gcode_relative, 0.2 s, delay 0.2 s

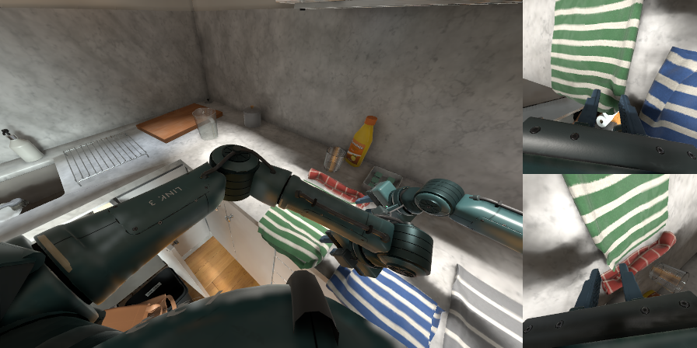R 517 -233 981, 48 28 -83, 50 69 52, 30. L 359 -115 984, 39 28 -88, -50 -73 -46, 30. Base. Head 12 42. Camera 111 17 1432, 73 15 -67, 21 -98 0

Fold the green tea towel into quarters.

T1 G91 G1 X-4.8 Y1.9 Z9.7 A0.3 B3.6 C-4.8 S30.5
T2 G91 G1 X10.1 Y9.2 Z12.6 A0.0 B3.6 C-4.7 S30.5
